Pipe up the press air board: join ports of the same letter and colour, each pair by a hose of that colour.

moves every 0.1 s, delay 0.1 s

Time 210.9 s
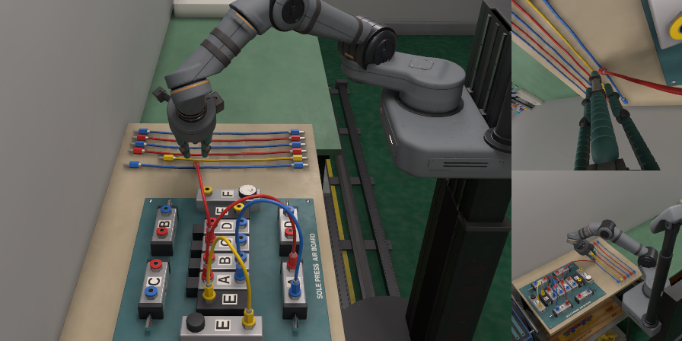C536 R466697542495584554510554416032e512604530

hold
hold
R500506501498499500500
R501512501497498499500
R502513502498498499500
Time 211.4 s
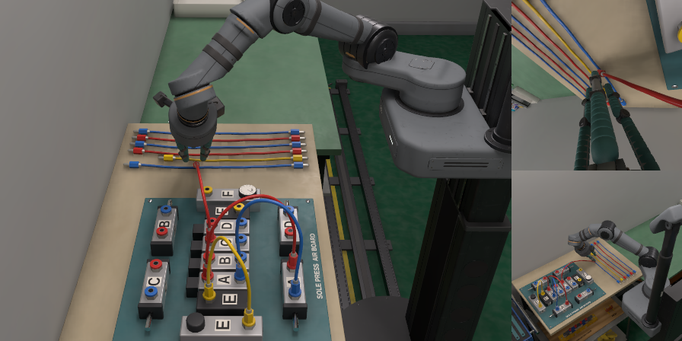C536 R466700542493585553512553416032e513606530

R501512502499498500500
R500511502
R500510502499500500468
R500506502
hold
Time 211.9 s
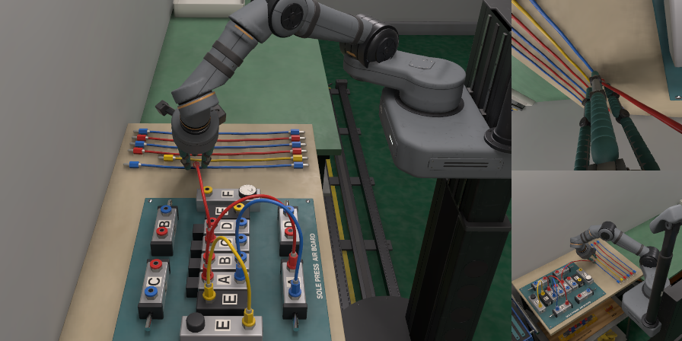C536 R466706544492586551514552415024e512608532

R500501501
hold
R499501501
hold
R500498500
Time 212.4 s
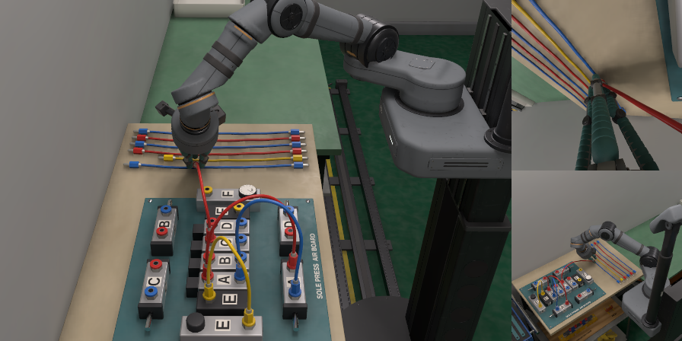C536 R466706544492586551514551415017e512609532

R501494498
R501488496
R500483495
R499480496
R499480497
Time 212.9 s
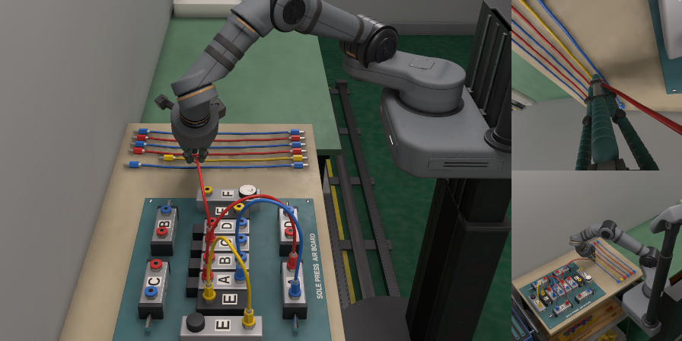C536 R466701542492586551514551415017e513606532

R500487498
hold
R500500500
hold
hold
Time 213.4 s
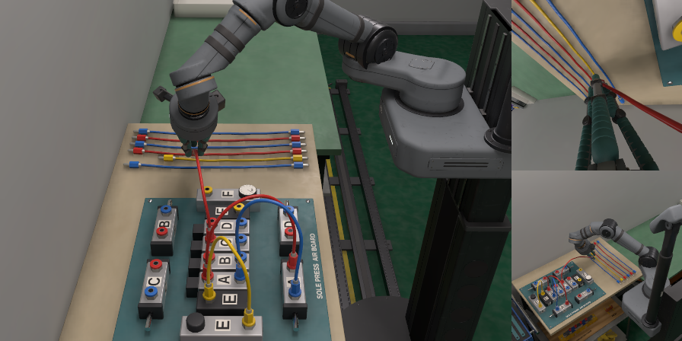C536 R466696542492586551514551415017e514603532

hold
hold
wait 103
R501495494498505500500
R502488488495511499500
R503481482492517499500
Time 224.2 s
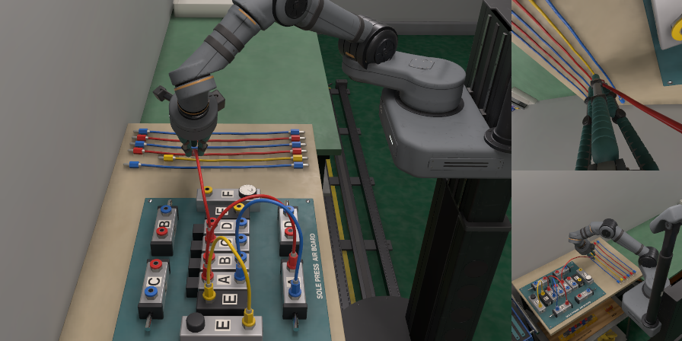C536 R466695541494586550511550414017e514602531

R503478477490522500500
R501477469487523501500
R497480463485520502500
R490486458483514504500e497501502
R485492454482509505500e498504502
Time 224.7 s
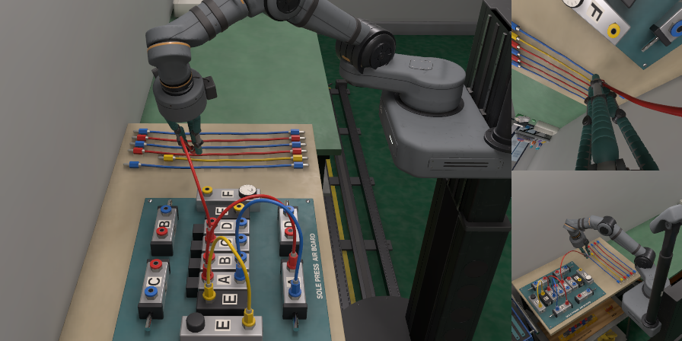C536 R466684526508595530477531408017e511600531

R484495452482506505500e498505500
R484497451482505506500
R486498451483504506500
R489498452485503506500
R492500452486502506500
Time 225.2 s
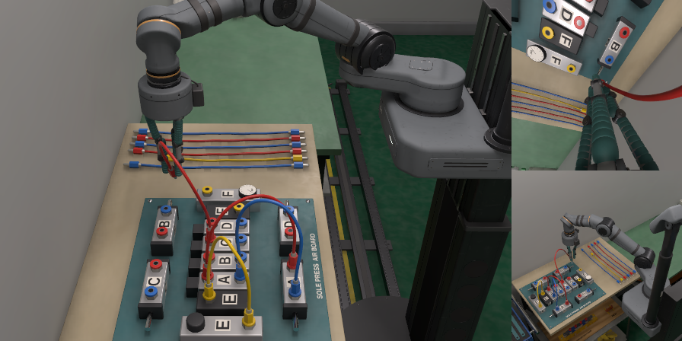C536 R458681498500600496463496407017e509603529

R494502452488501505500
R496503454489500504500
R498504454491499504500e501513487
R500504455492498503500
R501505456492498503500
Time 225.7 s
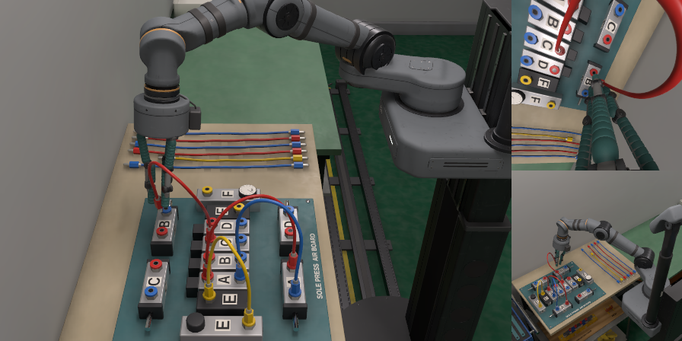C536 R455682473492597476464475410017e509608522

R501507458492498503500
R501509461492498503500
R501514474493498503500
R500518488494499502500
R500513498
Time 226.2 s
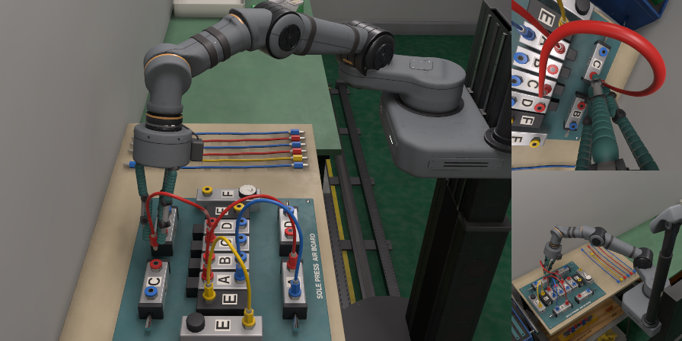C536 R456686454489593465468463413017e510613517

hold
R500501500500500501500
hold
hold
hold
